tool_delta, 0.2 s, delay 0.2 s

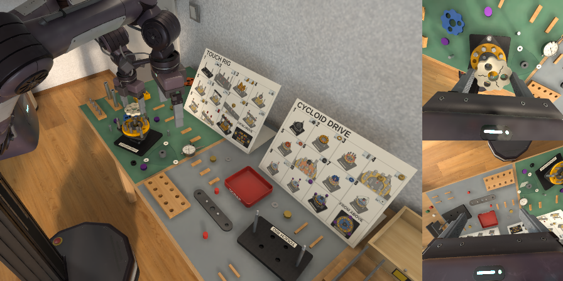R -105 467 621, 0 100 0, -43 0 90, 110. L -297 688 926, 0 100 1, 86 0 -51, 74. Base. Camera 869, 0 68 73, 100 0 0

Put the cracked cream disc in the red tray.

R496499502500500500500 L502503501500500500490 B555496427
